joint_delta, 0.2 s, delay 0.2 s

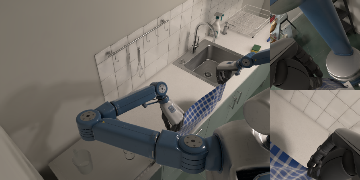R joints 116 22 -148 90 -51 10 174, 826 -109 253, -1 1 -100, 73 69 0, 0, tips 21 56 177, 31 74 179, 6 71 178, -17 70 173, -39 73 155. L joints 74 70 -87 124 116 -80 -88, 432 287 253, 0 1 -100, 72 69 0, 0, tips 20 -56 177, 31 -74 179, 5 -71 178, -18 -70 172, -39 -73 155. Torso joints 624. Camera -367 419 1425, 70 5 -72, 1 -100 -6

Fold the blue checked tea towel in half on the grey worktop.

R499502502499500504498501t502518494i498489496m500495498r500501500l500500500 L499500500499502501498500t503481494i499510496m501504498r500500500l500500500
